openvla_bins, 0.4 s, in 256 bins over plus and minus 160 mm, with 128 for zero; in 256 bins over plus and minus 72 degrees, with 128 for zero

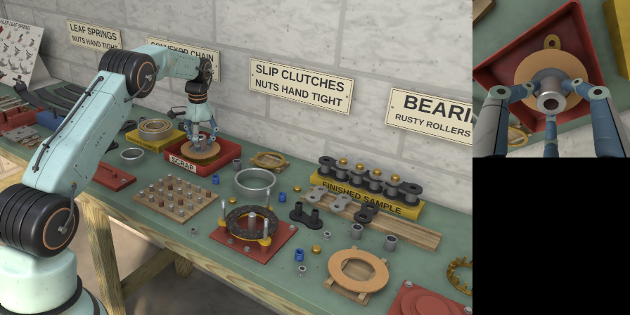R -120 -50 1409, 0 87 50, 14 -49 86, 39, tips 0 -28 146, 24 14 146, -24 14 146. Base. Camera 707, 0 -87 -49

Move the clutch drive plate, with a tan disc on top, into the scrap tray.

128 115 120 128 128 128 206 128 96 129 156 144 128 100 144 128 128 128 128
